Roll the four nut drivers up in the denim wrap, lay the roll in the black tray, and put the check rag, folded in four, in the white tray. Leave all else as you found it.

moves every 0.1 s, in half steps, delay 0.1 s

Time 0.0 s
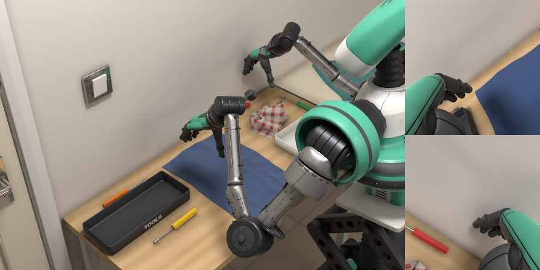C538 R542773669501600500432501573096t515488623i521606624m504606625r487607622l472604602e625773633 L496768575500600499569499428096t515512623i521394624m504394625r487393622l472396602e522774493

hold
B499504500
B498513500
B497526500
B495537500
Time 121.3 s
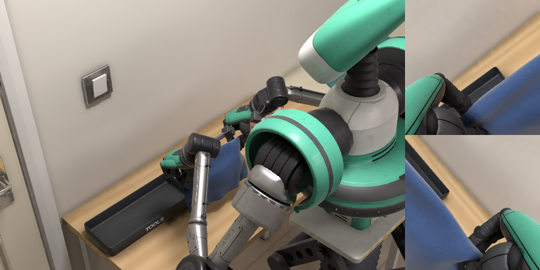C538 R518770579498600495410500544000t518535625i526553626m506546625r489543556l478542551e621749585 L480770539501600501568500426000t514466624i525453624m507454625r490457556l478458551e494745439

B500504500
B500503500
B500503500
B500503500
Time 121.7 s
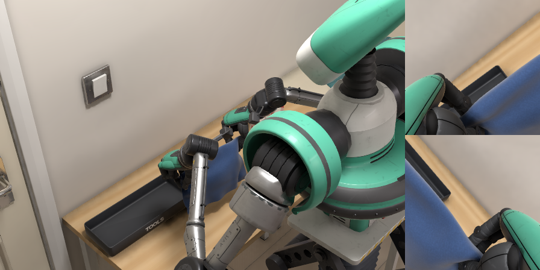C538 R516770577498600495410500544000t518535625i526553626m506546625r489543556l478542551e619749584 L479770538501600501568500426000t514466624i525453624m507454625r490457556l478458551e493745437

B500503500
hold
hold
B500501500
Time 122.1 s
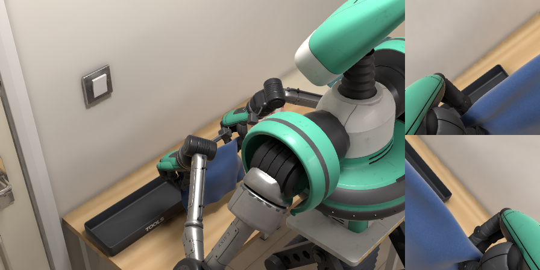C538 R516770577498600495410500544000t518535625i526553626m506546625r489543556l478542551e619749583 L479770537501600501568500426000t514466624i525453624m507454625r490457556l478458551e492745437

hold
hold
hold
hold
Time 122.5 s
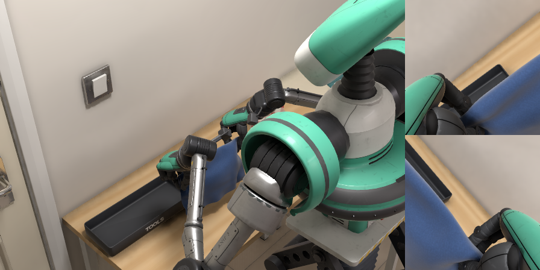C538 R516770577498600495410500544000t518535625i526553626m506546625r489543556l478542551e618749583 L478770537501600501568500426000t514466624i525453624m507454625r490457556l478458551e492745436

hold
hold
R480498497 L480498497
R459498493500502500500 L457498496500502500500
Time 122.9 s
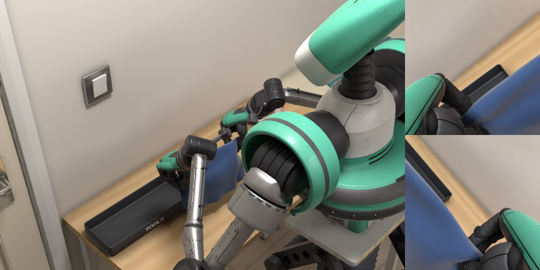C538 R515770577498600495410500544000t518535625i526553626m506546625r489543556l478542551e618749583 L478770537501600501568500426000t514466624i525453624m507454625r490457556l478458551e492745436

R430500489 L429500493
R413500488500502500500 L410500491500502500500
R404498486500502500500 L399498490500504500500
R402496485501504502500 L399498490
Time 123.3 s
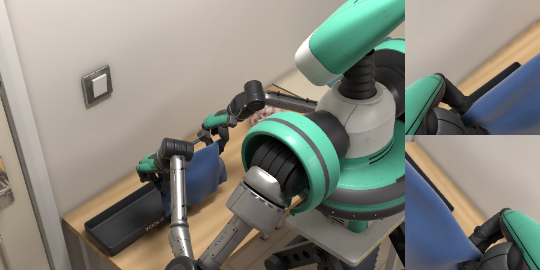C538 R500770575498600495411501546000t518535625i526553626m506546625r489543556l478542551e605750581 L463770536501600501567500425000t514466624i525453624m507454625r490457556l478458551e488742435

R402498485501504502500 L399498490
R402498486502504501500 L399498490502502501500
R400498485 L399498490502504501500
R400498485501504502500 L399500490500504500500
